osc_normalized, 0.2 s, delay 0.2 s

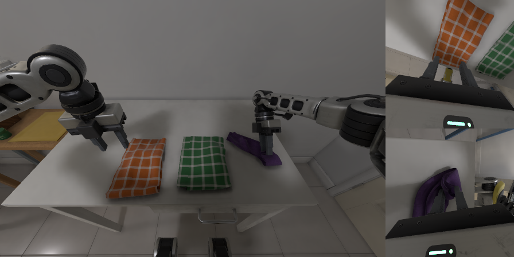R 418 -291 172, -71 -6 -70, -70 -7 71, 24. L 347 223 303, 0 0 -100, 16 -99 0, 49. Base. Head 0 45. Camera 121 0 593, 71 0 -71, 0 -100 0

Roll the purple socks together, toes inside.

[0.136, 0.011, 0.134, 0.000, 0.000, 0.000, 0.57, 0.000, 0.000, 0.000, 0.000, 0.000, 0.000, 0.11, 0.000, 0.000, 0.000, 0.000, 0.000]
